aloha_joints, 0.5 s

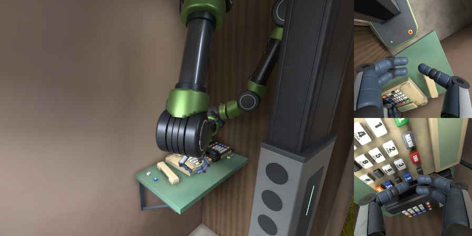R joints -23 11 63 7 -106 37, 435 -97 852, 14 -25 -96, 97 -14 18, 12, tips 0 -15 130, 12 16 131, -12 12 129. L joints -59 -34 116 -35 -101 -63, 197 148 928, 0 0 -100, 51 86 0, 18, tips 0 18 130, 12 -17 131, -12 -17 131. Torso joints 826. Base. Camera -318 615 1392, 77 -56 -30, -59 -81 0
[-1.029, -0.592, 2.026, -0.614, -1.768, -1.095, 0.14, 0.000, 0.018, 0.130, 0.012, -0.017, 0.131, -0.012, -0.017, 0.131, -0.409, 0.191, 1.107, 0.116, -1.845, 0.654, 0.10, 0.000, -0.015, 0.130, 0.012, 0.016, 0.131, -0.012, 0.012, 0.129, 0.826, 0.000, 0.000, 0.000]

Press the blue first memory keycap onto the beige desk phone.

[-1.022, -0.590, 2.025, -0.616, -1.766, -1.102, 0.15, 0.000, 0.018, 0.130, 0.012, -0.018, 0.131, -0.012, -0.017, 0.130, -0.385, 0.189, 1.100, 0.128, -1.809, 0.607, 0.11, 0.000, -0.017, 0.130, 0.012, 0.015, 0.130, -0.012, 0.014, 0.129, 0.826, 0.000, 0.000, 0.000]
